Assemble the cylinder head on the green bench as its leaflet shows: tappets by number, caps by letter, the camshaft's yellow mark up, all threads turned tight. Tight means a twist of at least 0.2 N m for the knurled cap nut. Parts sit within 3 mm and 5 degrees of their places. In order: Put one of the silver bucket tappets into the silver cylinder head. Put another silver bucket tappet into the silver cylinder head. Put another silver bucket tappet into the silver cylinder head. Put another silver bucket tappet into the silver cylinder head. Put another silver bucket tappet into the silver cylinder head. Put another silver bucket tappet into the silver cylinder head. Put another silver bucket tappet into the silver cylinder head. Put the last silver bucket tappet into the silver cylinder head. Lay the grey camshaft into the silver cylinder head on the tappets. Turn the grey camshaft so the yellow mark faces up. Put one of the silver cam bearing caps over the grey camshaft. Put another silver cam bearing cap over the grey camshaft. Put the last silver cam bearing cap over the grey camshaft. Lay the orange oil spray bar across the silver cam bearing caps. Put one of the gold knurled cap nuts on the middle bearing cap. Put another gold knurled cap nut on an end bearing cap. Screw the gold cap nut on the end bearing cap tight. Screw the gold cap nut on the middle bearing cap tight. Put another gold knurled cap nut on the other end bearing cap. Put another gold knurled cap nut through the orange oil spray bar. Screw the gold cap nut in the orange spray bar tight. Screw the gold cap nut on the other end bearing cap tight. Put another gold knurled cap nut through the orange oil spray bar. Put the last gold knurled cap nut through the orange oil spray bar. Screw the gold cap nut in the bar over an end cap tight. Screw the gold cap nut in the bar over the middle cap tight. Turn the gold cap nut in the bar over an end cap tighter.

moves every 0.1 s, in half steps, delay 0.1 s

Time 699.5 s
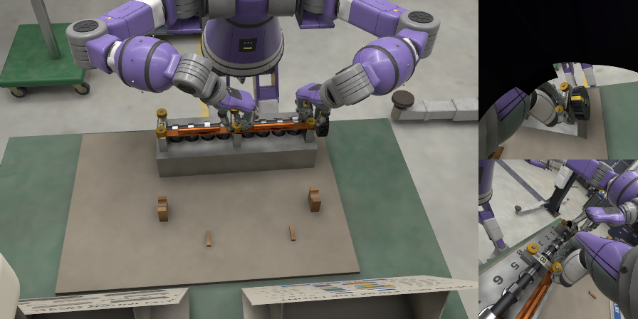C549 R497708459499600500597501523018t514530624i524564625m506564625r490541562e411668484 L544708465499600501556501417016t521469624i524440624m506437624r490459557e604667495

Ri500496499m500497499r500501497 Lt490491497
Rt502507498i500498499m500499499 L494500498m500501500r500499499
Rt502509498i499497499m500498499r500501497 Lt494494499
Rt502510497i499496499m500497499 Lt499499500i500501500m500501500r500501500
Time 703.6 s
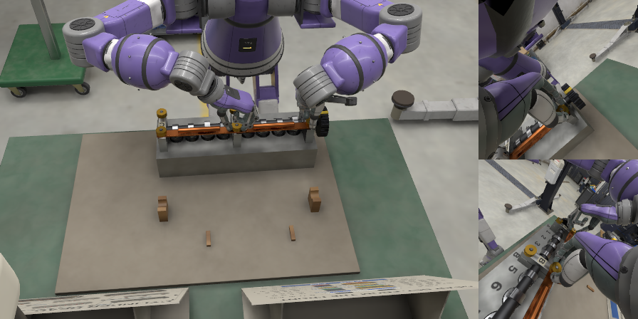C549 R497708459500600500598500519019t515530624i524565625m506564625r490543556e409667486 L543708464500600500491500400016t520471624i524439626m505441625r489457556e591657487

R500498500500514500500 Lt492474490
R500500500500552502500
R498500500500586502500t501505499i500498500
R498498502500598500500t500502500i500499500m500499500e473466531
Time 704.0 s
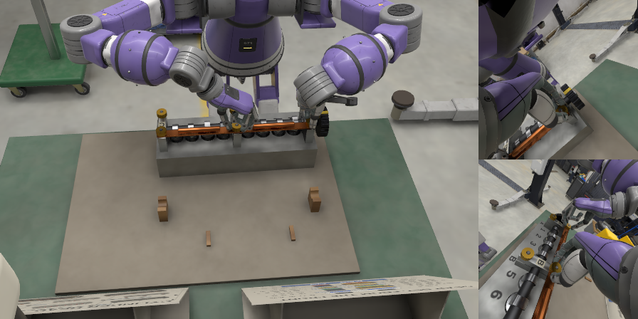C549 R497708459499600500600501496019t515530624i524565625m507563624r490543556e408666487 L544708464501600500490500400016t519471624i524440626m506440625r489457556e591657487

R500500502500596498500t500499500i500501500m500501500 Lt492473489
Rt500499500i500501500m500502500
R500498500500486498500t501498500i500502500m500502500
R498500498500428500500t501499500i500503500m500503500
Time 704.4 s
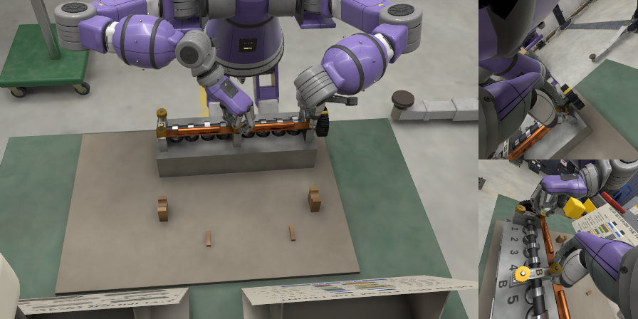C549 R497708459500600500586500450022t514528624i524566625m507565625r490543556e404661492 L544708464501600500490500400016t518471624i524440625m506440625r489457556e591657487

R498500498500402500500t501499500i500502500e521554471 Lt492472488m500512494
R500502498500394500500t500498500m500502500r500499503
R500502498502388500500r500498506
R500500498500382500500t500498500r500497507 Lt491471488i497517493
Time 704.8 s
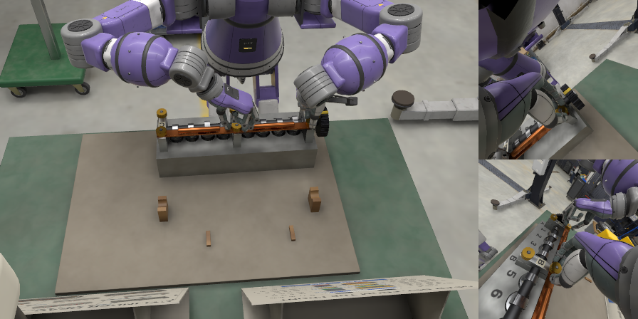C549 R497708459500600500599500516026t515526624i524568625m507568625r490542558e408669487 L544708464501600500491500400016t518471624i524440625m506440625r489457556e591657487

R500500500500382500500r500499506
R500500500500384500500t500502500i500498500m500499501r500499505e594496447
R502500500502384502500t500505500i500495500m500496500
R502500500500392502500i500495500m500496500e593476463
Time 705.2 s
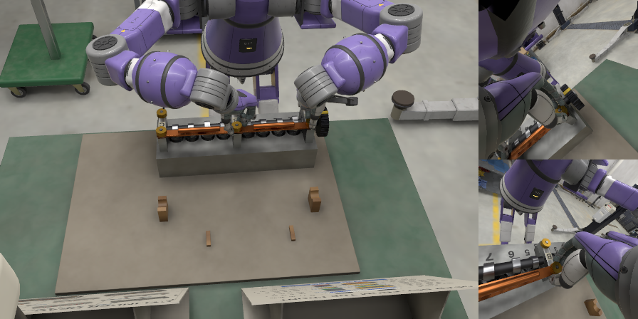C549 R497708459501600500555500584026t515526624i524568625m507568625r490540565e424673476 L544708464501600500491500400016t517471624i524441625m506439625r489457556e591657487

R500500500500466502500t500504500i499500500m500495500e528474491 Le498494500
R496498500498554502500t500501500i499498499m499500500 L494500502
R492500500500604502500t500504498i499495498m500499499r500501498
R494502500500616500500t501509497i499492498m500497498r500500497
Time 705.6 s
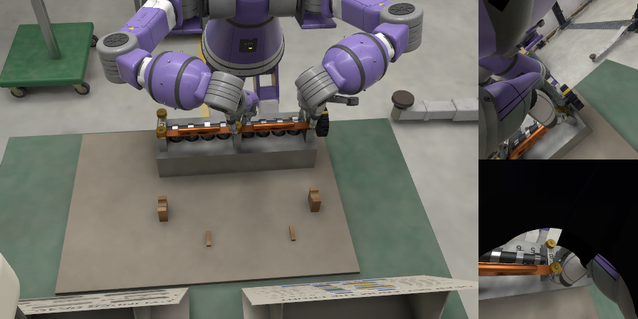C549 R498708459500600499550500587021t515530624i523566625m506565625r490540566e430669473 L544708464501600500491500400016t516471624i524442625m506439625r489457556e591656487

R498500500500618500500m500495498e410492553
R498498500500618500500r500500497
R496498502500614498500t502509498r500500497
R498500500498608498500t502507498i499496499m500498499e445470550
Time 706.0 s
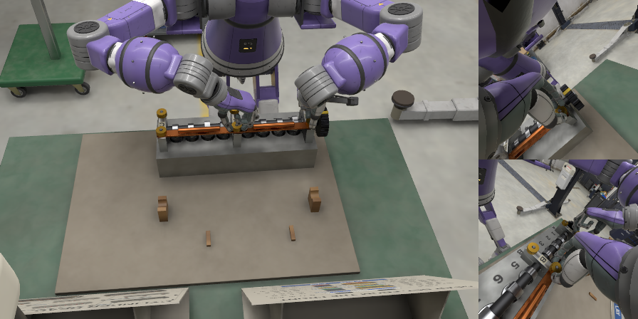C549 R497708459499600500598501522018t514530624i524565625m506563624r490540562e412668483 L544708464501600500491500400016t516471624i524442625m507439625r489457556e591657487

R498500502498604498500t501503500i500498500m500499500r501500500
R500500502500598498500t499500500i500501500m500501500r500500502
R500498500500572498500t500499500
R500500500500504498500t501499500i500503500m500502500e500492502 Lt492470488i497515494m499514494e498500496
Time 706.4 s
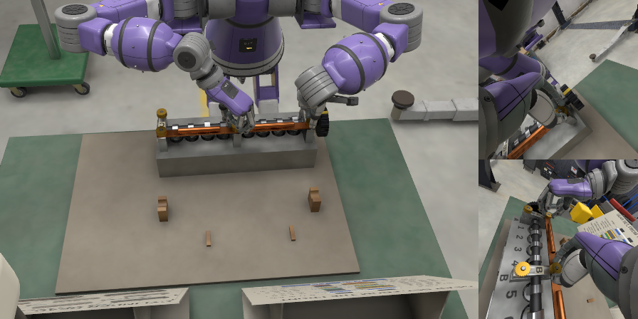C549 R497708459500600500588501453020t512529624i524565625m506564625r490540562e404662491 L544708464501600500491500400016t516471624i524442625m507439625r489457556e591656487

R498500500500444500500t501499500i500503500m500503500e502514494
R498500498500408500500e513550478
R498502498500394500500e535566459
R498500498502388498500t500499500m500501500r500500501
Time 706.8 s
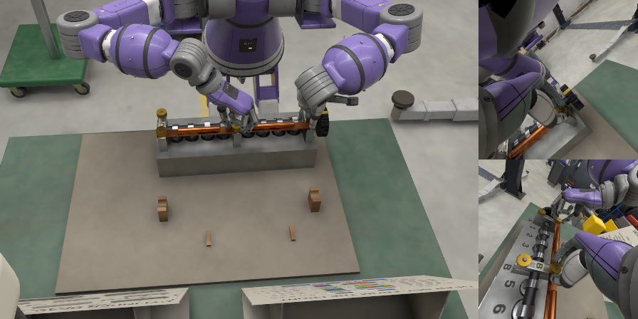C549 R497708459499600500600501491025t514527624i524568625m506567624r490540563e405665490 L544708464501600500491500400016t516472624i524442625m506439625r489457556e591657487

R500500500502384500500t501498500m500501500r500500502 Lt491471488i497514494m500513494
R500500500502382500500m500502501
R500500500500382500500t501500500m500501501r500500502e596498443 Lt491472488i497513494
R500500500500382500500t501504500i500496500m500496500e599486451
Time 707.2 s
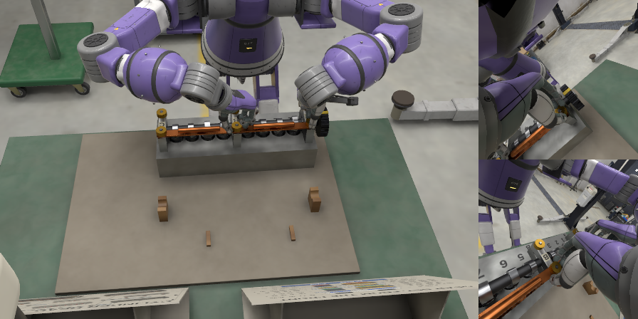C549 R497708459500600500575500566027t514526624i524568625m506568625r490540565e418673479 L544708464501600500491500400016t516472624i524442625m507439625r489457556e591657487

R500498502500384502500m500495500e599480459 Lt491472489m499512495
R500498502500440502500t500504500i500501500m500495500e553474480 Lt492471488m498513494
R498500500500530502500t500503500m500501500 Lt493470487i497514494
R492500500500594502500i499497499m500500499
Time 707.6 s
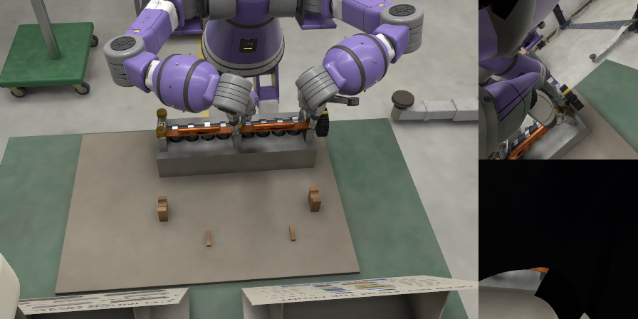C549 R498708459501600500528500596021t515530624i524568625m506564625r490540566e434670472 L544708464501600500491500400016t514472624i524442625m506439625r489457556e591657487

R492502502500616502500t501506498i499494499m500498499r500501498 Lt494469487m500515493
R496500502500620500500t501509497i499492499m500494498r500500497e406490553
R498498502500616498500i499494499
R496498502500616498500t503510498r500500497 Lt494469487
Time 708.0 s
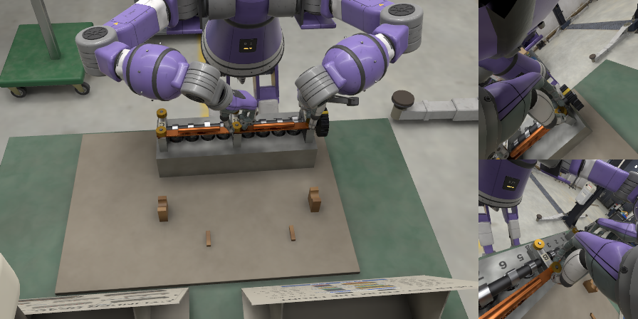C549 R497708459499600500588501548018t513531624i524565625m506563624r490540564e417669480 L544708464501600500491500400016t514472624i523442625m508439625r489457556e591657487

R498498500500614498500t504508498m500497499r500500497
R500498498498606498500t504505499i498498499m500497499r500500499e459466541
R500498492498602498500t501500500i499501500m500497500r500500502 Lm498514494
R500498488496590498500t499499500i499504501m500498500
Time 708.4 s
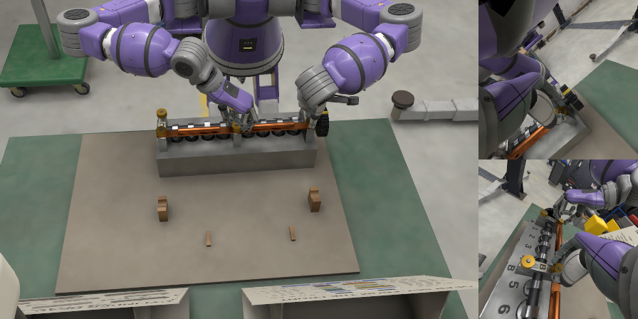C549 R497708460499600500596501472018t515531624i525563625m506566625r490540561e405664490 L544708464501600500491500400016t514472624i523442624m508439625r489457556e591657487

R498500496498528498500t497499499i500503500m500500499 Lt495470488
R498500500500460498500t498499499i500504500m500502499
R498500498502414500500m500503500e508538484
R498500498500398500500t499499500e529556465
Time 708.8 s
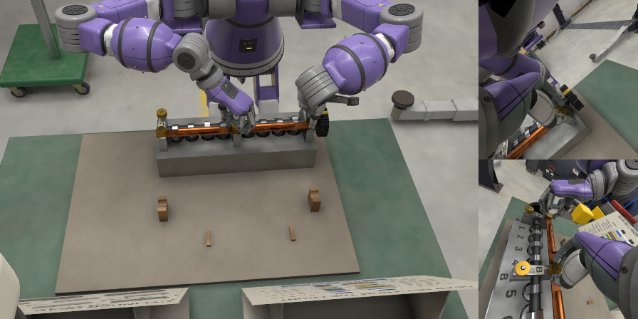C549 R497708459500600500595500467023t513528623i525567625m506565624r490540563e404662491 L544708464501600500491500400016t514472624i523442625m507439625r489457556e591657487

R498502500500390500500t500499500i500501500
R498502500502386498500t501498501m500502501r500500502
R500500500502384500500
R500500500502380500500t502499500i499500500e592506443
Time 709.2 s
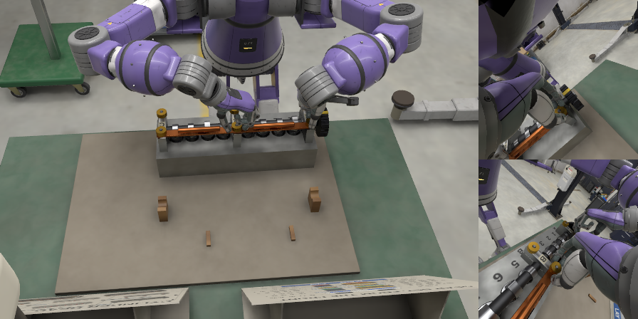C549 R497708459500600500590500543027t513526624i525569625m506567625r490540564e412672483 L544708464501600500491500400016t514472624i523442625m507439625r489457556e591657487

R500500500500380500500t502504500i499496500m500496500r500500501e600490447
R500500500500384502500m500495500 Li498513495m499515493
R500498500500418502500i500496500m500495500e571476474
R498500500500502502500t500503500i500501500m501500500e502472500
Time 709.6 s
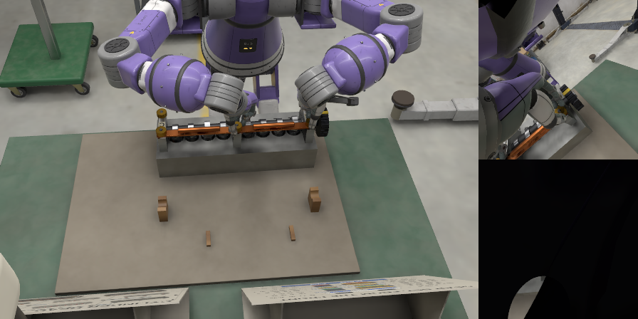C549 R498708459501600500529499596021t515529624i524566625m506564625r490540566e431672473 L544708464501600500491500400016t514472624i524442625m507439625r489457556e591657487

R494500500498578502500t500499500i500499500m500499500e435490526
R492502500500612502500t500503499i499497499m500498499
R494500500500620500500t501507498i499494499m499495498r500500497 Lt496471489i497512496m498514494
R496500502500618500500t501510498i499494499m500494498e406488559
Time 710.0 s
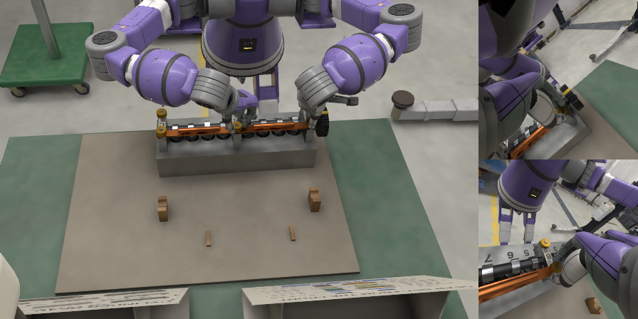C549 R498708459500600500573500569020t514530624i524566625m506564625r490540566e424670476 L544708464501600500491500400016t514472624i524442625m507439625r489457556e591657487

R496500502500600498500t502509498r500500497
R498498502500560498500t503510498i499494499r500500497 Lt496473490i498512495
Rm500494498 Lt495474490i498511495m500513494
Rr500500497
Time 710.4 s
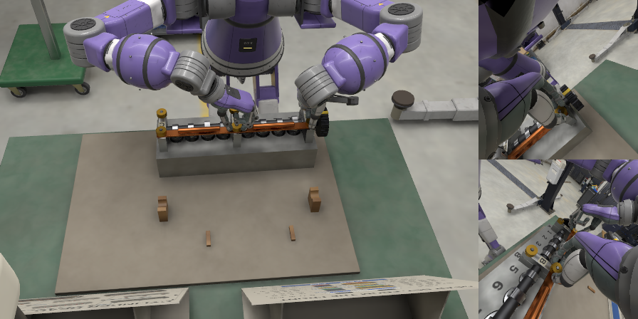C549 R497708460499600500598500520018t512530624i525564626m506563625r490540561e410667485 L544708464501600500491500400016t514472624i524443625m506439625r489457556e591657487

Rt505511497r500501497 Li498510496
R500500496500518498500 Lt496473490i498511496
R498500498498556500500t506511497i497495498r500501498 Lt496472489
R498500498498590500500t504507499i498497499m500495499e467468535
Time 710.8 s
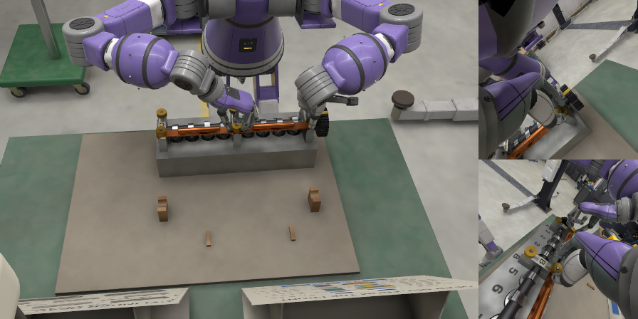C549 R497708460500600501599500511018t512531624i526563626m506564625r490541558e409667486 L544708464501600500491500400016t515472624i525443625m507439625r489457556e591657487

R498500496498600500500t501502500i499500500m500498500r500499500
R498500494500596498500t498499500i500503501m500499500r500499501
R498500498498550498500t496499499i501503500m500501499
R498500500498476498500t497499499i500503500m500502499 Lt496473490i497510496
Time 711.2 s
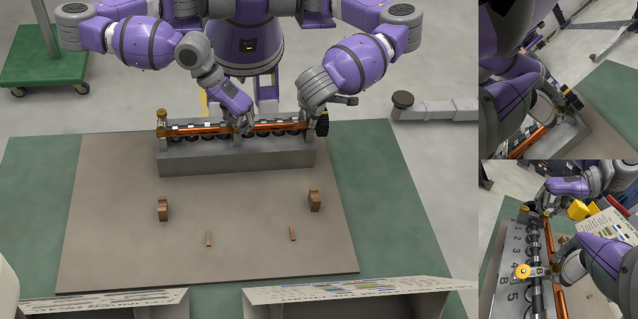C549 R497708459500600500586500449021t514528624i525564626m507564626r490541558e404661492 L544708464501600500491500400016t515472624i525443625m507439625r489457556e591657487

R498500498500424500500t499498500i500503500m500503500e508534486
R498500498502402500500t500497500i500504500m500503500e521560469
R498502500502394500500r500500502
R500502500500384500500t501499500r500500503
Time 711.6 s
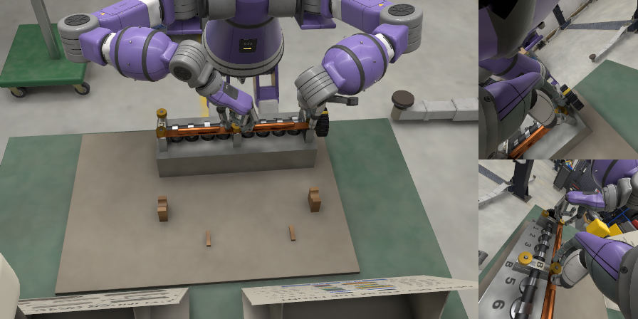C549 R497708459500600500600500498027t513526624i525568625m507568625r490541558e405667489 L544708464501600500491500400016t515472624i524443625m507439625r489457556e591657487

R500500500500384500500t502503500i498496500m500497500r500500507
R500500500500386500500t502505500i498495500m500496500e584510445
R500500500500406500500i499495500m500496500
R498500500500482502500t501503500i500499500m500495500
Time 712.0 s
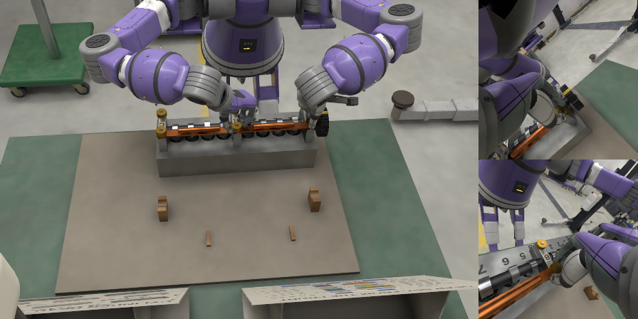C549 R497708459501600500571500570022t514529624i524566626m507566625r490541565e419673478 L544708464501600500491500400016t515472624i524442625m507439625r489457556e591657487

R496502500500564502500t501499500i500498499m499500500e449494530
R494500502500608500500t501504499i499497499m500499499
R496500502500610500500t501509498i499495499m500497499r500500497 Lt497473489i497511495m498514493
R498500500500578498500t501510497i499494498m500495498
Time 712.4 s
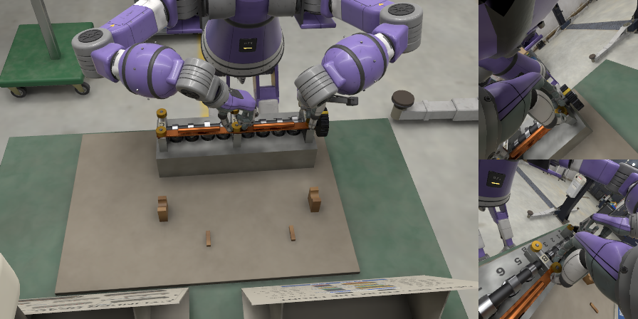C549 R497708459499600500594501535020t515530624i524565625m506565625r490541566e415672481 L544708464501600500491500400016t515472624i524442625m507439625r489457556e591657487

R500500498500542498500i499495499r500500497e475488521
R498500498500516498500t501508498r500500497 Lt498470488i497513495m499515493
R498498500t501509498 Lt499469488
Rt501510498i499495499m500495499r500501497 Lm500516492
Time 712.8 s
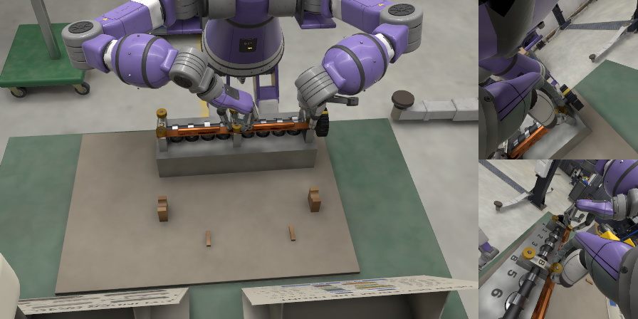C549 R497708459500600500600500508018t515530624i524564625m506564625r490541561e408670487 L544708464501600500490500400016t515472624i523442625m505439625r489457556e591657487

Rr500501497
Rt501508498i499496499m500497499r500500498 Li498514494
Rt500502499i500499499m500499499r500499501
Rt500499500i500501500m500501500r500499502 Lt498469488i498513495m498515493
Rt500499500i500501500m500501500
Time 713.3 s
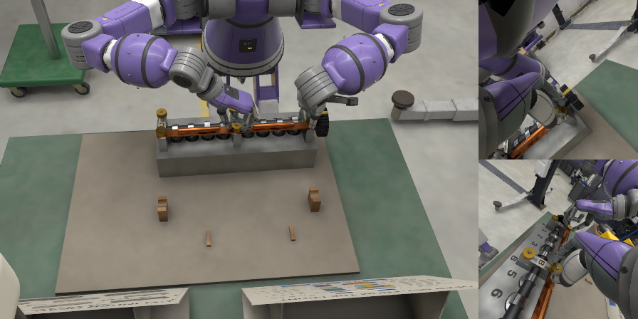C549 R497708459500600500600500508019t515530624i524564625m506564625r490541559e408670487 L544708464501600500490500400016t516472624i525443625m508439625r489457556e591657487

Rt500498500i500502500m500502500
Rt500498500i500503500m500503500 Lt498471488i496512495
Rt500498500
Rt500498500i500502500r500500502 Lt497472489i497511495m499514493
Rm500501500r500500504
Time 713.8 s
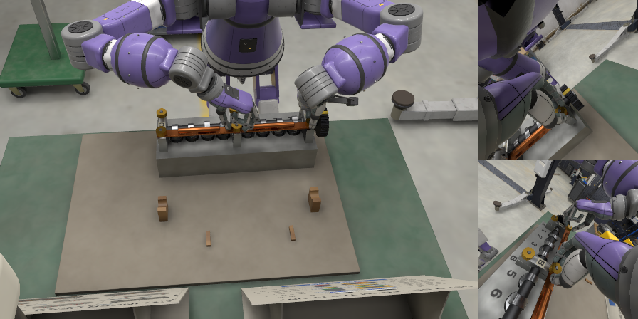C549 R497708459500600500600500508026t515527624i524568625m507568625r490541560e408670487 L544708464501600500490500400016t515472624i524442625m507439625r489457556e591657487

R498500500r500500504 Lt498471489i498513495m499515493
Rt500502500i499497500m500497500r500500504 Lt498470488
R498498500t500504500i499495500m500495500
Rm500495500
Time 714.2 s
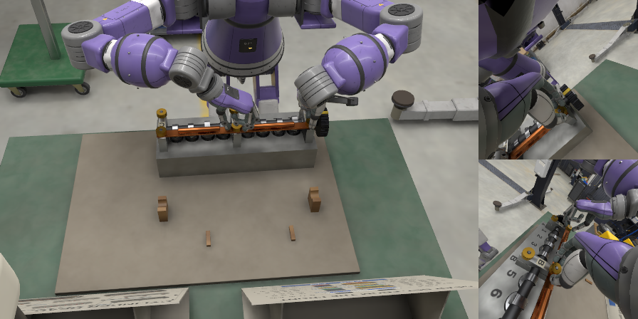C549 R497708459500600500600500508025t515527624i524567625m507567625r490540565e408670487 L544708464501600500490500400016t516471624i525443625m507439625r489457556e591657487

Rt500503500i500495500m500495500
Rt500499500i500499500m500499500
Rt501512497i499494498m499494497r500500499 Lt498471489i496511495
Rt503524492i498488496m499489495r500500497
Rt504532487i498483494m499485493
R498500502500504500500r500500497
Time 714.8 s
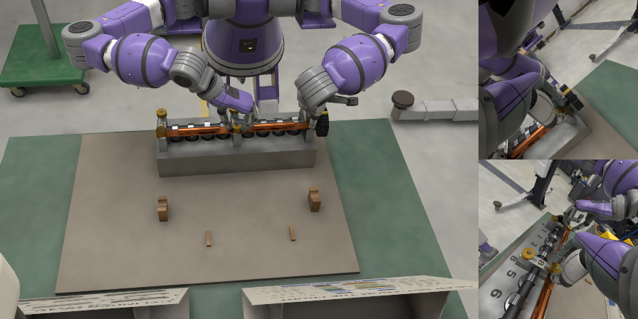C549 R497708459500600500600500508018t515530624i524564625m506562625r490541565e408670487 L544708464501600500490500400016t515471624i524442625m507439625r489457556e591657487

R498500502500518500500t504531487i497483494m499484493r500500497 Lt498470488i498513495
R498500502500530500500
R498500502500538500500t504528489i497485495m500486494r500500497
R498500502500540500500t504522492i498488496m501490496r500501497
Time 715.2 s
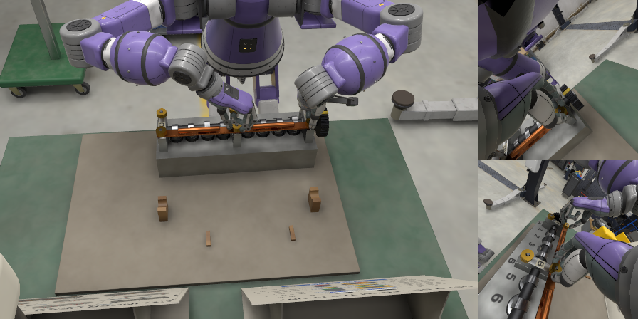C549 R497708459500600500600500497016t514531624i524563625m505561625r490541561e406669488 L544708464501600500490500400016t515471624i524442625m507439625r489457556e591657487

R498500502500540500500
R498500502500540500500t504524491i497487496m500489495r500501497e492482510
R498500502500540500500t504527489i497486495m500487494r500501498
R500500502500540500500t505530487i497484494m500486493
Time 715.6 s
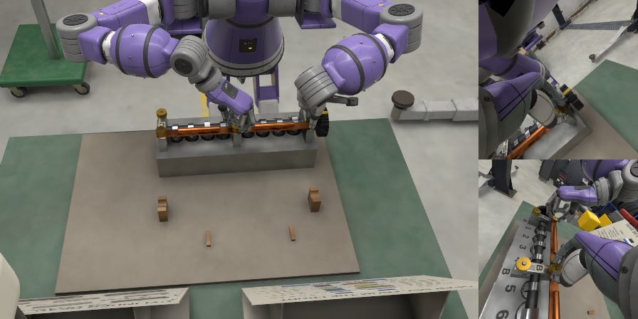C549 R497708459500600500595500469016t514531624i524563625m506562625r490542558e404667490 L544708464501600500490501400016t516471624i524442625m507439625r489457556e591657487

R500500502500540500500t505532487i497483494m500485493r500501499
R500500502500536500500t505532486m499485493
R500500502500524500500
hold
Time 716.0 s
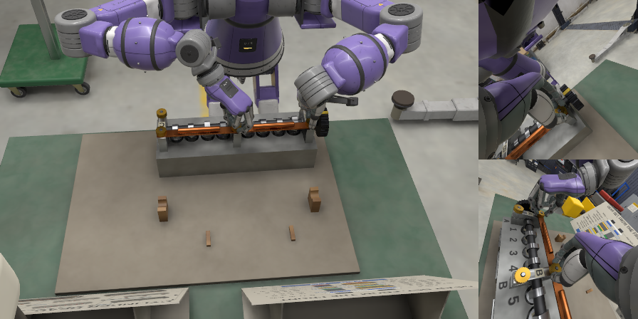C549 R497708459500600500583500444016t514531624i524562625m507562625r490543556e404665491 L544708464501600500490501400016t516471624i524442625m507439625r489457556e591657487

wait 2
Rt503522492i499489496m500490495
Rt501505499i500497499m500498499
Rt500499500i500501500m500501500
Rt500499500i499502500m500501500
R498500500t500499500i499502500m500502500
Rt500499500i500502500m500502500
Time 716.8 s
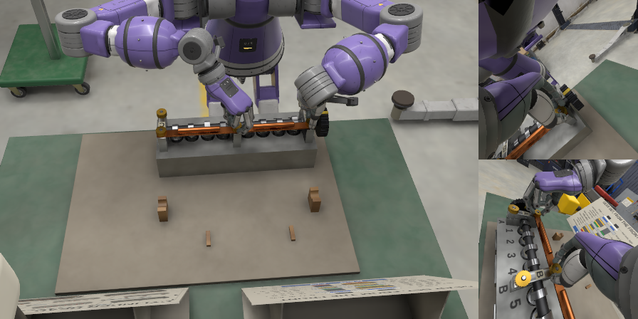C549 R497708460500600500580500440021t513528624i523564625m505563625r490543556e404664491 L544708464501600500490500400016t515471624i524442625m507439625r489457556e591657487

Rt501496500i500504500m500505500r500499502
Rt501496500r500499505
Rt501497500m501503500r500499505
Rt501500500r500499506
R498500500500488500500r500499505
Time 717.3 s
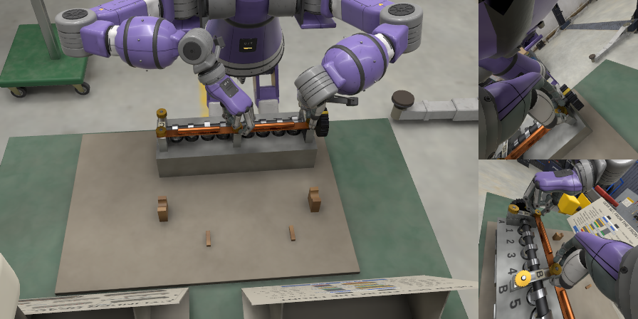C549 R497708459500600500580500440029t514524624i523568625m506568625r490542560e404664491 L544708464501600500490500400016t515471624i524442625m507439625r489457556e591657487

R498500500500454500500r500499504
R498500500500420500500
R498502498500402500500e517534479
R498502498500392498500r500500501
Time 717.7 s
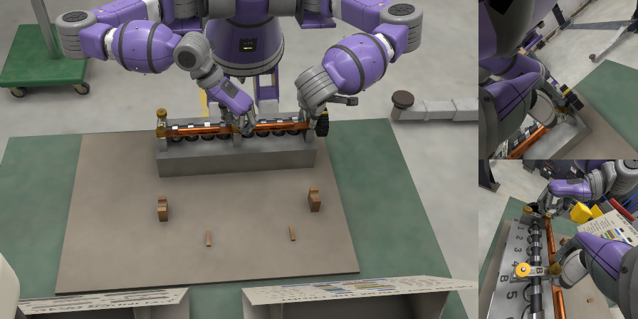C549 R497708459499600500594501466029t515525624i523569625m506569625r490540565e404667490 L544708464501600500490500400016t516471624i524442625m507439625r489457556e591657487

R498502498500386498500i501500500
R498500498500384500500
R500500500500382500500
R500502500500384500500t500501500i500499500m500499500e594498445
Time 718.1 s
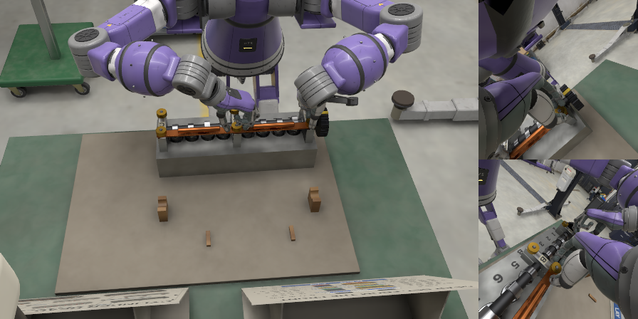C549 R497708459500600500591500542028t515525624i524569625m506569625r490540566e414673482 L544708464501600500490500400016t516471624i524442625m507439625r489457556e591657487

R500502500500384502500t500505500i500495500m500495500
R500500500498384502500e599478459
R500500500498448502500t500504500i500494500m500495500e540470487
R496500500498540502500t500499500i499498500m499500500
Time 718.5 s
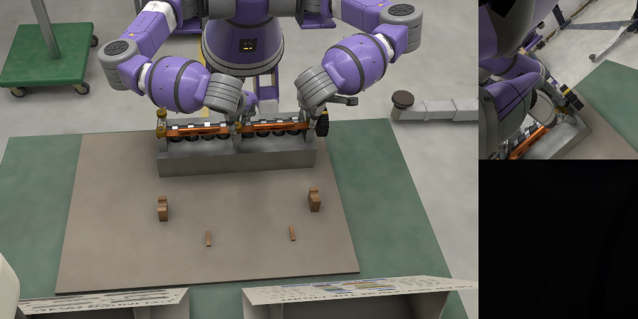C549 R498708459501600500530499595022t515528624i524566626m506565625r490540566e433673472 L544708464501600500490500400016t515471624i524442625m507439625r489457556e591657487

R492500500498598502500t500504499i499497499m500499499r500500499
R492500500500616502500t501509497i499495498m500497498r500500497
R496500500500618500500t501511497i499494498m500495498 Lt499471488i497512495
R498500500500618498500t501509498r500500497e412484559
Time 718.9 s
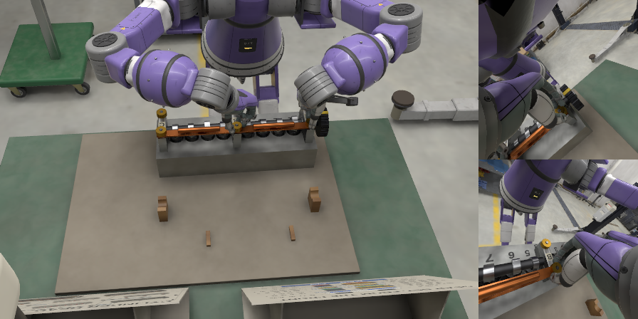C549 R497708459499600500571501570019t515530624i524564626m506564625r490540565e421671477 L544708464501600500490500400016t515471624i524442625m507439625r489457556e591657487

R498500500498616498500i499494498m500494498r500500497
R498500500498612498500t502509498
R500498496498594498500m500495499r500500497
R500498494498568496500t507509498r500501497 Lt499469488m499515492
